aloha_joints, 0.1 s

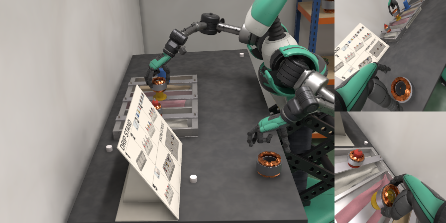R joints 116 33 -90 97 70 -71 51, 605 -30 123, 3 -3 -100, 95 30 2, 61, tips 15 10 125, 24 86 126, 7 85 125, -10 43 56, -22 42 51. L joints 134 139 -86 118 110 -96 -44, 239 515 107, 1 0 -100, -87 49 -1, 96, tips 15 12 123, 24 -104 125, 6 -106 125, -10 -41 66, -22 -39 60. Torso joints 147. Base. Camera 539 1632 845, 2 -89 -46, -100 1 -7
[2.344, 2.426, -1.494, 2.060, 1.916, -1.671, -0.769, 1.00, 0.015, 0.012, 0.123, 0.024, -0.104, 0.125, 0.006, -0.106, 0.125, -0.010, -0.041, 0.066, -0.022, -0.039, 0.060, 2.033, 0.570, -1.579, 1.700, 1.223, -1.232, 0.892, 0.63, 0.015, 0.010, 0.125, 0.024, 0.086, 0.126, 0.007, 0.085, 0.125, -0.010, 0.043, 0.056, -0.022, 0.042, 0.051, 0.147, 0.000, 0.000, 0.000]

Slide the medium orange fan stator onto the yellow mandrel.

[2.344, 2.428, -1.494, 2.060, 1.916, -1.672, -0.770, 1.00, 0.015, 0.012, 0.123, 0.024, -0.105, 0.124, 0.006, -0.105, 0.125, -0.010, -0.041, 0.066, -0.021, -0.039, 0.060, 2.027, 0.572, -1.581, 1.705, 1.216, -1.228, 0.897, 0.48, 0.016, 0.052, 0.114, 0.022, 0.069, 0.124, 0.005, 0.061, 0.119, -0.011, 0.043, 0.056, -0.022, 0.042, 0.051, 0.147, 0.000, 0.000, 0.000]
